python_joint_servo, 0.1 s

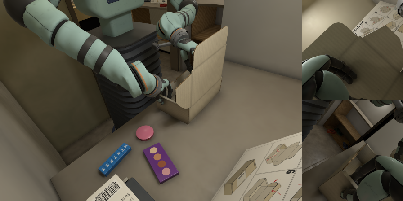R joints 72 59 -103 77 -38 55 59, 459 -225 896, -1 14 -99, -9 99 14, 3, tips 14 30 104, 18 46 106, 2 45 105. L joints 53 7 -61 84 6 -73 89, 526 -131 985, 49 -18 -85, -80 28 -52, 39, tips 13 -13 104, 18 -65 105, 4 -65 105. Torso joints 334. Base. Camera 775 -571 1286, -57 52 -63, 74 66 -12
right.servo_j([1.262, 1.037, -1.791, 1.347, -0.656, 0.960, 1.033])
right.gripper.move(0.003)
right.move_thumb(0.014, 0.030, 0.104)
right.move_index(0.018, 0.046, 0.106)
right.move_middle(0.002, 0.045, 0.105)
left.servo_j([0.918, 0.118, -1.067, 1.471, 0.112, -1.273, 1.553])
left.gripper.move(0.039)
left.move_thumb(0.013, -0.013, 0.104)
left.move_index(0.018, -0.065, 0.105)
left.move_middle(0.004, -0.065, 0.105)
torso.move(0.334)
base.move(0.000, 0.000, 0.000)

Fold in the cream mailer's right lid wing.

right.servo_j([1.257, 1.032, -1.791, 1.340, -0.656, 0.961, 1.029])
right.gripper.move(0.000)
right.move_thumb(0.014, 0.057, 0.091)
right.move_index(0.016, 0.026, 0.096)
right.move_middle(0.004, 0.036, 0.100)
left.servo_j([0.964, 0.114, -1.062, 1.389, 0.119, -1.203, 1.543])
left.gripper.move(0.040)
left.move_thumb(0.013, -0.013, 0.105)
left.move_middle(0.003, -0.066, 0.105)
